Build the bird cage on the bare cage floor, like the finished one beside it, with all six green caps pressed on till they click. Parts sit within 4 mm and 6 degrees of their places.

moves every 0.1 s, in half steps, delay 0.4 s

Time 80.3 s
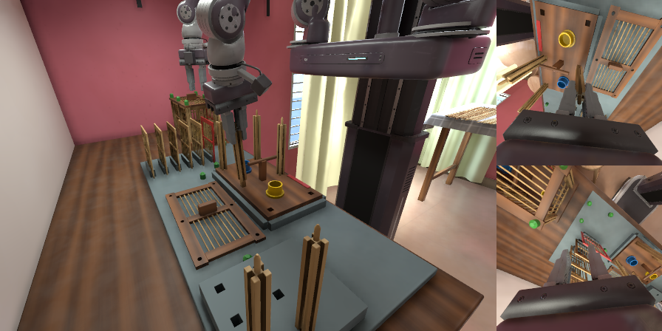C525 R452523468499600500597501476034e496410464 L494540374506597524416518449018e529426367

L511498532474500507500
L509500533477500507500
L509502530482500506500
L509504525485500506500
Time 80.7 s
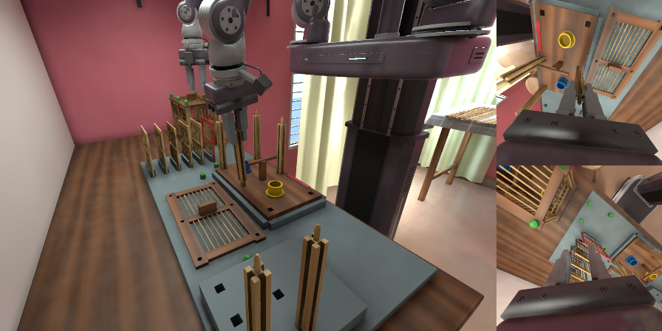C525 R452523468499600500597501476034e496410464 L494541376506598519416515447018e529426368

L504502514
hold
hold
L503498500
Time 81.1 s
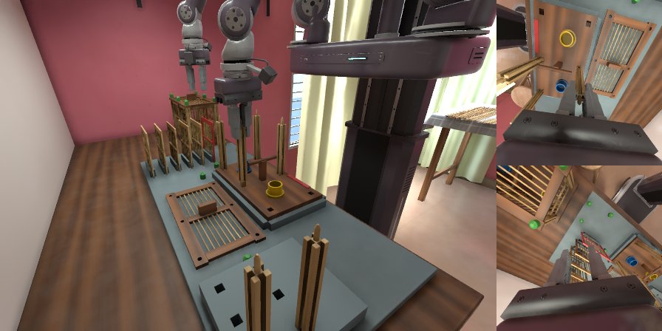C525 R452523468499600500597501476034e496411464 L496541383501600502416501446018e530423379

L503500500
L503506500
L503512500
L503516500500500500500
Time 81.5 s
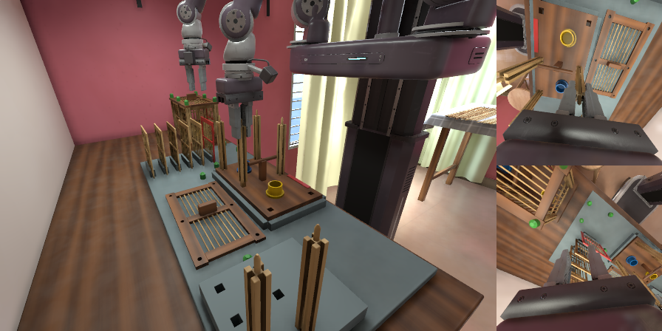C525 R452523468499600500597501476034e496410464 L496541384500600500416500446018e530423381

L503516500
L503508500
hold
hold
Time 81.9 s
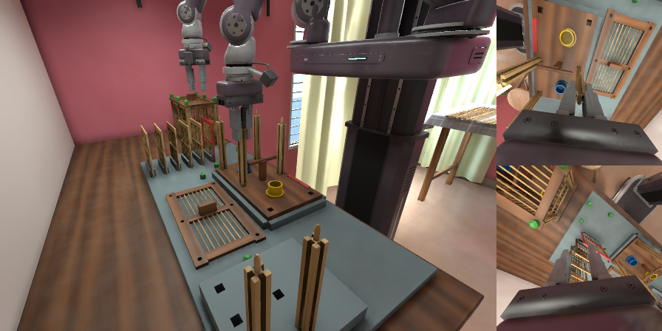C525 R452523468499600500597501476034e496410464 L496543384500600500416500446018e530424381

L503500500500500500514
hold
hold
hold
L503490500
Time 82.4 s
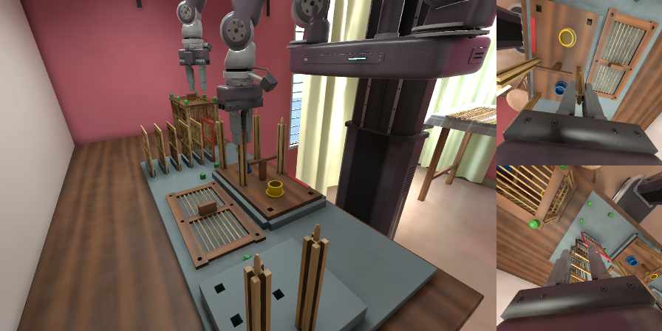C525 R452523468499600500597501476034e496410464 L496545384500600500416500446018e529426382

L503474500
L504454498
L504432498
L506434489
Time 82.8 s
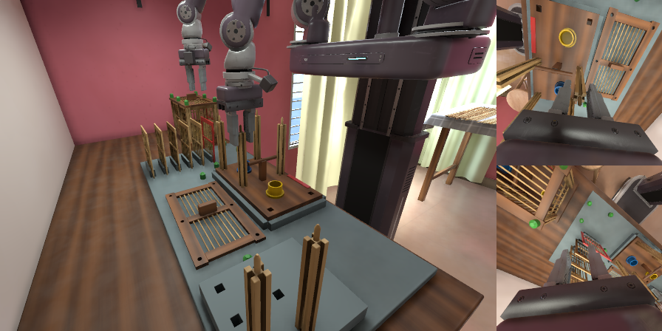C525 R452523468499600500597501476034e496410464 L496545384500600500416500446032e529426382

L510456472497500498500
L515478446495500496500
L522490418494500495500
L526498400494500495500
